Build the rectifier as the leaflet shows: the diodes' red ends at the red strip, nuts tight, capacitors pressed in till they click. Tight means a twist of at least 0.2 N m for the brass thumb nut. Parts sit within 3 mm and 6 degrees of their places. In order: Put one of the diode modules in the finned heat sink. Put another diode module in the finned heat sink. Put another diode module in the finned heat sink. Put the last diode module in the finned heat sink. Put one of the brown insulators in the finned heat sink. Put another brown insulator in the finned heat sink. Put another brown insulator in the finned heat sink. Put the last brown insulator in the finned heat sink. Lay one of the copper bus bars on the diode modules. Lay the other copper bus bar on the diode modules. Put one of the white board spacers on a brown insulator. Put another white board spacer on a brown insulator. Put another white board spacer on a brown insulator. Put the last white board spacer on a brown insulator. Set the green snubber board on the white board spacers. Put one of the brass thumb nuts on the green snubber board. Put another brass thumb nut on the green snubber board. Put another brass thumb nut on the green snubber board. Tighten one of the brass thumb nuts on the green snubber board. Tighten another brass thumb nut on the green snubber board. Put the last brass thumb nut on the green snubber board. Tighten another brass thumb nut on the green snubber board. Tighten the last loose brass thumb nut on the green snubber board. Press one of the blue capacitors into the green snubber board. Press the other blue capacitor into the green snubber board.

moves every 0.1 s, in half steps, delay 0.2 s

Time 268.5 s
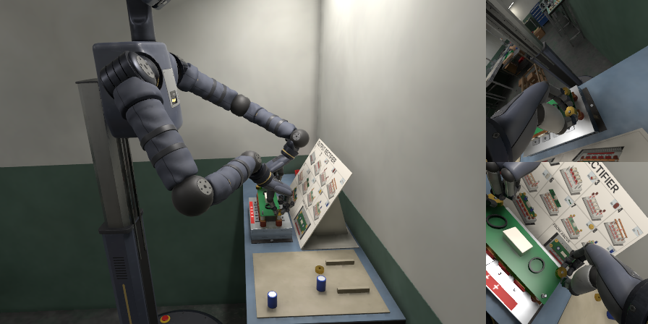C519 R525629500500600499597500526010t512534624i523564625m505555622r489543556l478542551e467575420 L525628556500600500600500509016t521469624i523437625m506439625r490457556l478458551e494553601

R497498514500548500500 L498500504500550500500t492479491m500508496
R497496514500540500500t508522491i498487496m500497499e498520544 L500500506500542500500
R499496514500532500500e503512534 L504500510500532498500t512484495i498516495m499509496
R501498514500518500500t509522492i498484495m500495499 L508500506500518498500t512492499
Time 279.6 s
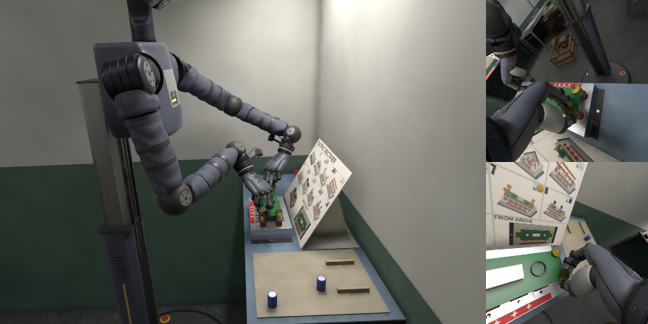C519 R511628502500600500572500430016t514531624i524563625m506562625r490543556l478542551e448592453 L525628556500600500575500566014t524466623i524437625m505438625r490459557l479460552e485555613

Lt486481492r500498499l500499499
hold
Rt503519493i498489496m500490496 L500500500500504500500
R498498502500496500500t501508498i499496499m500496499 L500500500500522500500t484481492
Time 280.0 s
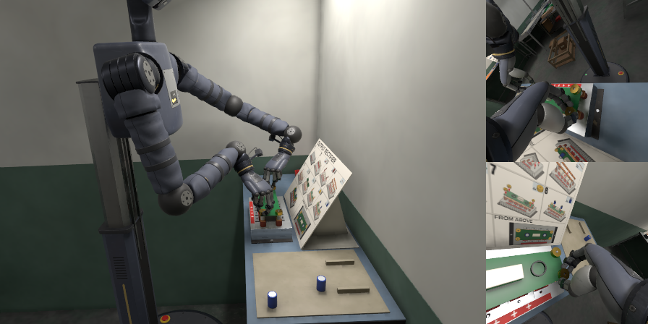C519 R511628502500600500572500430016t515531624i524563625m506562625r490543556l478542551e449591452 L525628556500600499576500565013t524466623i524437625m505438625r490457556l478458551e486555612

R498498500500488500500t500499500i500501500m500501500 L500498500502542500500
R500498500500452500500t500498500i500502500m500502500 L500500500502550500500
R500496500500414500500t499497500i500502500m500503500 L500500500502550500500
R500496500500394500500t500496500i500503500m500504500e523468379 L498500500502544502500
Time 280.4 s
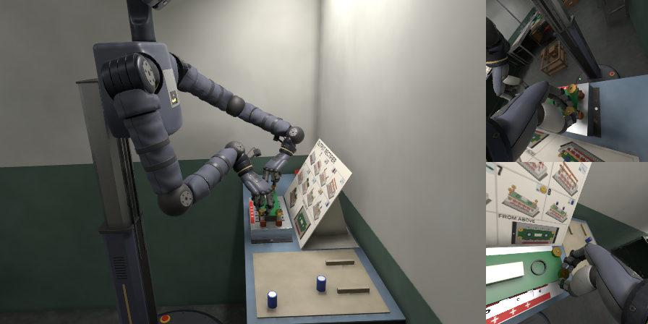C519 R511628502500600500578500437019t516530624i524565625m506564626r490543556l478542551e449591451 L525628556501600499587500549013t524466623i524437625m505438625r490457556l478458551e488555609

R500498500500390500500t500495500i500503500m500505499r500498503l500500502 L496500502502534502500
R500500500502390500500t500497500m500503500r500498506l501498505e539438384 L496500504500520502500
R498498502502390502500r500499505l501497505
R498498500502390502500m501500500r500500503l501498505 Lt500483494i497517495m501508496
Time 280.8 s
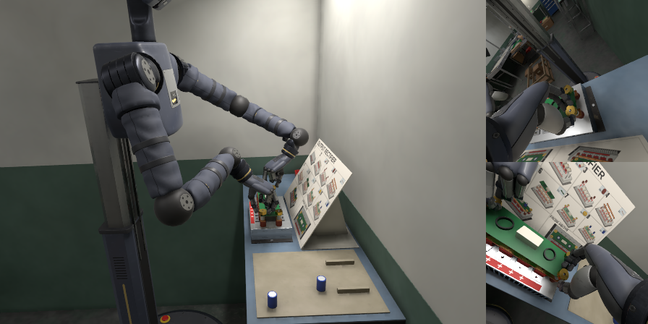C519 R511627502500600499599500512028t515525624i524568625m506569625r490541557l478542552e453585428 L525628555500600500597500523015t514467623i525435625m505439625r490457556l478458551e493554603

R500500500502392500500r500500502l500500503 Lt511489497i497513496m500508496
R504500500502402500500r500500502l500500502 L504500510502500500500i497512496m500508497
R506498500502412502500r500500502l500500502 Lt512490497i497513496m499509497
R506498502502420502500r500500502 Li498514496
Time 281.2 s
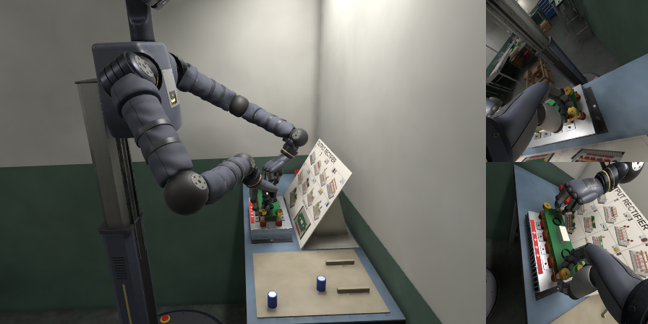C519 R510627501501600499551501586030t515524624i524569625m507569625r490541563l478540558e470564408 L524628555500600499598500520000t505454618i524438625m506442623r490457556l478458551e493554602

R506498502502424502500r500500502 Lt512489496i498515495m499509496
R506500502500424502500
R506500502500420500500r500500501 Lt512487496i497515495m500509496
R504500504500410500500
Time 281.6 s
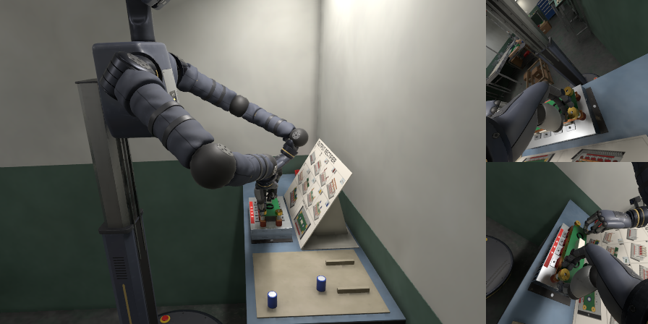C519 R511627501500600499493501600030t515524624i524569625m507569625r490541565l478539559e484552410 L524628555500600499598500520000t505454619i525439626m505444624r490457556l478458551e493554602

R504498504500402502500 Lm500510496
R502500506500396502500 L503504512t512487495i496516494
R502500506500392500500 Lt512486495m500511495
R502500504498390500500e546486598
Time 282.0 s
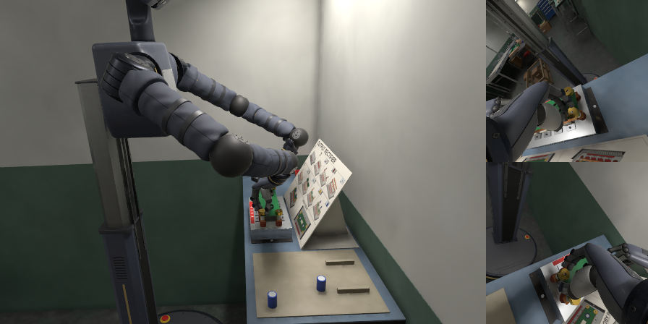C519 R511627501500600500436500577030t515524624i524569625m507569625r490541566l478539559e491552420 L524628555500600499598500520000t505453619i525439626m506444624r490457556l478458551e493554602

R504500504496394500500
R504500504496412500500
R504500504498436500500
R504500502498466500500
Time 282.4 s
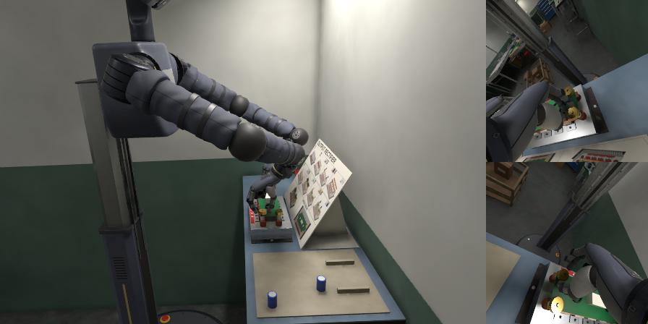C519 R511627502500600501400500507030t515524624i524569625m507569625r490541566l478539559e499550440 L524628554500600499598500520000t506453620i525439626m507444625r490457556l478458551e493554602

hold
hold
hold
hold
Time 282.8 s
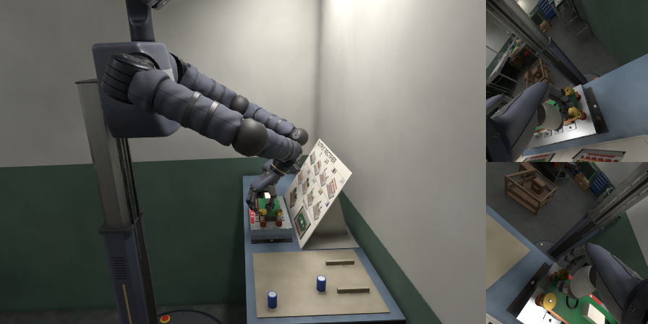C519 R511627502500600501401500485030t515524624i524569625m507569625r490541566l478539559e501549447 L524628554500600499598500520000t506453620i525439626m507444625r490457556l478458551e493554602

hold
R502502504
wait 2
Ri500499500m500499500 L503504512
R502502504500496500500t500504500i500495500m500495500
R502504502500492500500
R502502502498492500500t500504500i500495500m500495500
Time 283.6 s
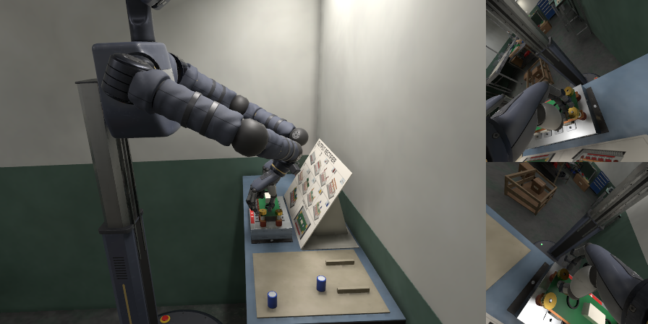C519 R511627502500600500401500485029t515525624i524568625m507569625r490541566l478539559e501549447 L524628554500600499598500520000t506453620i525439626m507444625r490457556l478458551e493554602

R502502504498492500500t500504500i500499500m499500500
R502500504500490500500i500501500e506492508
R502500502500490500500t500499500i500498500m500499500
R502500504500490500500t500505499i499495499m500495499l501500499
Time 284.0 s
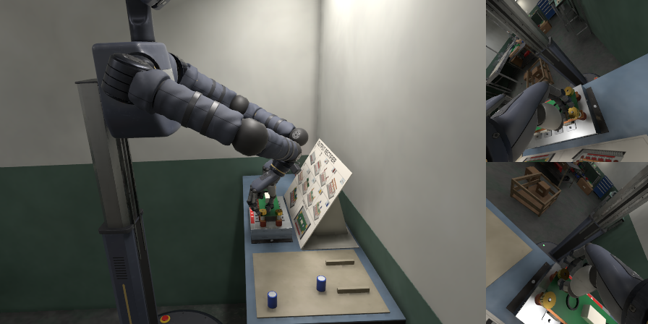C519 R511628502500600500402500479021t515529624i524565626m506565625r490541566l478539559e502549449 L524628554500600499598500520000t506453620i525439626m507444625r490457556l478458551e493554602

R502500504500500500500t500511497i499492498m500492497r500500497l501500497
R502500502500544500500t501515496i499492498m500492497
R502500502500590500500r500500497
R502500502500610500500i498491497m500492497r500500497l501500498e474514411
